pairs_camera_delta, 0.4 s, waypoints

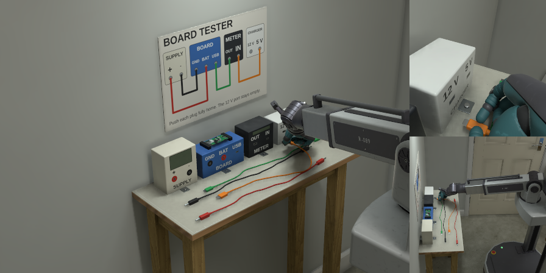R 281 23 2160, -33 63 71, 77 -26 58, 0, tips 18 37 104, 20 58 103, 6 34 79, -8 30 72, -17 31 64. Base. Camera 1041, -4 -89 -46

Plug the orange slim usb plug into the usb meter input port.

position x=-42 y=+16 z=-41 rotation rx=+1.0 ry=-0.4 rz=+0.7 thumb thumb_x=+1 thumb_y=+10 thumb_z=-5 index index_x=+1 index_y=-9 index_z=-4 middle middle_x=+0 middle_y=+0 middle_z=-2 ring ring_x=+0 ring_y=+0 ring_z=-3 little little_x=+1 little_y=+0 little_z=-1 | base forward=+0 left=+0 turn_left=+0.0
